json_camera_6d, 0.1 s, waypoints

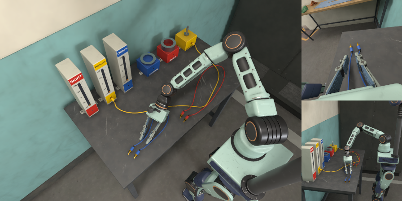R -27 195 1047, -41 88 21, -84 -46 28, 26. Base. Camera 1054, -1 -53 -85
{"arm": {"position": [-0.027, 0.195, 1.047], "rotation": [-0.347, 0.064, -0.936, -0.842, -0.461, 0.280], "gripper": 0.026}, "base": [0.000, 0.000, 0.000]}

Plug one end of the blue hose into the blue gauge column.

{"arm": {"position": [-0.050, 0.231, 1.040], "rotation": [-0.347, 0.064, -0.936, -0.841, -0.462, 0.280], "gripper": 0.026}, "base": [0.001, 0.000, -0.001]}
